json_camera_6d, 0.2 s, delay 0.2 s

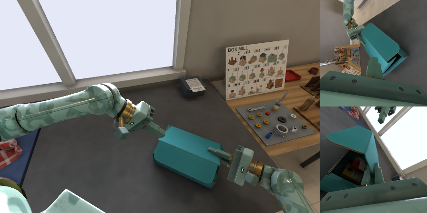R 181 164 554, -80 -26 53, 13 -95 -27, 8. L 2 87 504, 75 52 41, -65 47 59, 0. Base. Head 25 46. Camera 630, 0 -70 -72
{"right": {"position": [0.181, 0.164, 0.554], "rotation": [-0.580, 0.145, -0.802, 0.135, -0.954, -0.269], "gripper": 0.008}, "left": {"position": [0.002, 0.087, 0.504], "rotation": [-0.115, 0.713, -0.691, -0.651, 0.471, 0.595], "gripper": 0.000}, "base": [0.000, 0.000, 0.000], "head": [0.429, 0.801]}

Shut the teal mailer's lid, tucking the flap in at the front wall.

{"right": {"position": [0.182, 0.165, 0.555], "rotation": [-0.580, 0.141, -0.803, 0.135, -0.955, -0.265], "gripper": 0.006}, "left": {"position": [0.088, 0.145, 0.467], "rotation": [-0.045, 0.712, -0.701, -0.774, 0.419, 0.475], "gripper": 0.000}, "base": [0.000, 0.000, 0.000], "head": [0.429, 0.801]}
